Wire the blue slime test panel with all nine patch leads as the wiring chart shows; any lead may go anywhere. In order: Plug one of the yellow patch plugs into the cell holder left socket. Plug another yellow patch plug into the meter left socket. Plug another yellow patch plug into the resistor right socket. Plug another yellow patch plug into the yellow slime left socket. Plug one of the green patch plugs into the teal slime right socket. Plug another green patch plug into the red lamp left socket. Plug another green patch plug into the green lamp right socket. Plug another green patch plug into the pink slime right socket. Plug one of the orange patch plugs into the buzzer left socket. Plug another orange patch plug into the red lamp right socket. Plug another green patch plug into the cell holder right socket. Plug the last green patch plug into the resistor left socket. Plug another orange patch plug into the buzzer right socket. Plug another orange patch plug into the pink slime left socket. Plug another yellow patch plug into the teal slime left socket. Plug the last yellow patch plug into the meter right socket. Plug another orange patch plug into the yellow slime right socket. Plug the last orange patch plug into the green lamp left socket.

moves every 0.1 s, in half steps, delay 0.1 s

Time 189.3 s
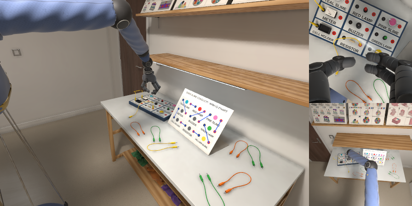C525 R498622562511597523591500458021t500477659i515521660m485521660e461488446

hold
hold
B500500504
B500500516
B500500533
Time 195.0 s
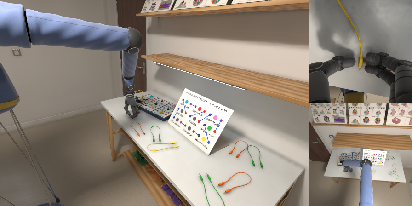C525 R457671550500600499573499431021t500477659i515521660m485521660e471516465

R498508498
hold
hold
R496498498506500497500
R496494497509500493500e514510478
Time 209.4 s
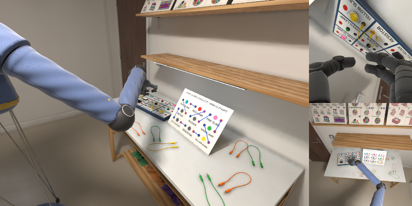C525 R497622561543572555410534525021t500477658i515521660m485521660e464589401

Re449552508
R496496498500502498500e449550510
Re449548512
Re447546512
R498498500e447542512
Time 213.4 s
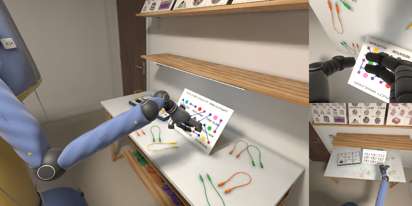C525 R556622430569571513449535578021t500477658i515521660m485521660e403622370

R496496500493500505500
R494494501483498510500
R495502495474492517500
R500516482467484528500
R512532466464474537500
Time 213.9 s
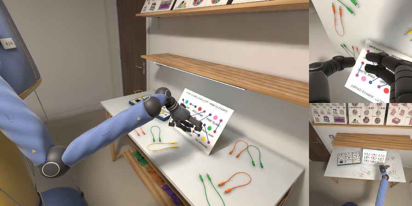C525 R555622430563577507444540573021t500477658i515521660m485521660e407620373

R523552453465466544500
R531570442471460548500
R537578439479454547500
R539578437487452544500e596418515
R539574441491450541500e593414485
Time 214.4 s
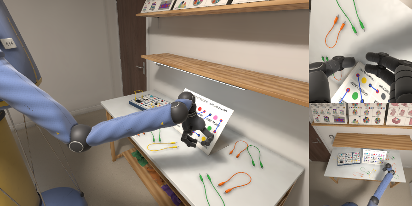C525 R562641414526597500409524534021t500477658i515521660m485521660e430604397

R536564449492452535500e592408459
R533552458495456525500
R526536467496464515500
R517520478497474506500
R507506489500486502500
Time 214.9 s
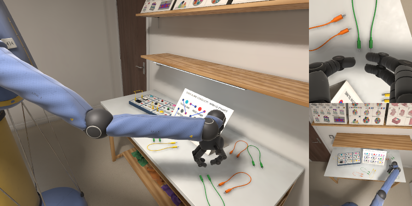C525 R571657403500600500400500494021t500477658i515521660m485521660e449583387

R500498498
hold
hold
R497510492
R498526484
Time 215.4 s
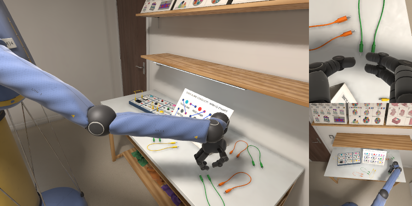C525 R572658402500600500400500491021t500477658i515521660m485521660e450582386

R497542476498498500500
R495548476
R496540482
R495522493
R496506502
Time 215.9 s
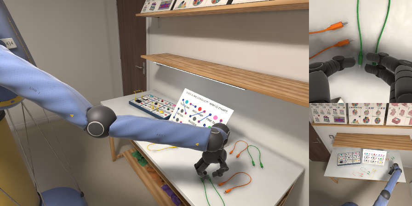C525 R572669396499600499401499490021t500477658i515521660m485521660e451580381

R494500503500500498500
hold
hold
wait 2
R495494505
hold
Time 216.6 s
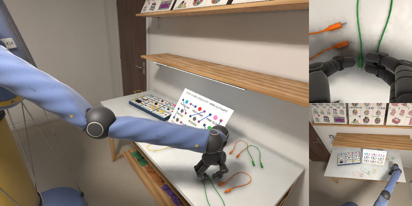C525 R572670396500600499401500490021t500477658i515521660m485521660e450581381

R495494505
hold
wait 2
R496496502
R496500500502500500500
R498502502
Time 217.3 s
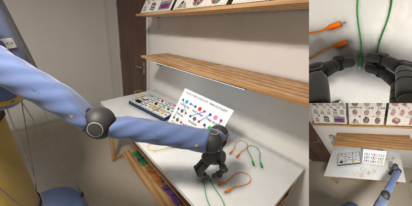C525 R572670397500600500401500490021t500477658i515521660m485521660e450581381

R502502504
R506498503
R508498501
R506498503
R496494500
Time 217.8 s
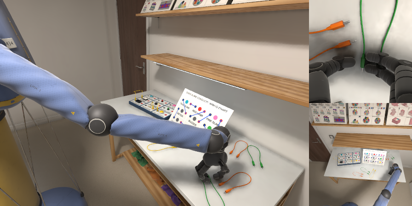C525 R575672397500600500401500490021t500477658i515521660m485521660e453576381

hold
R492496499
hold
hold
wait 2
R498496502
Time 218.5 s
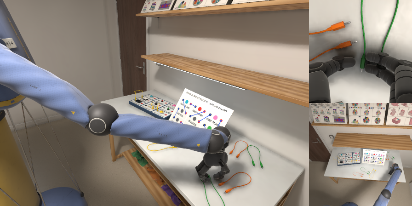C525 R574672397500600500401500490021t500477658i515521660m485521660e453577381

R502498504
R504500503
R494496501m500500501
Rm500500501
hold
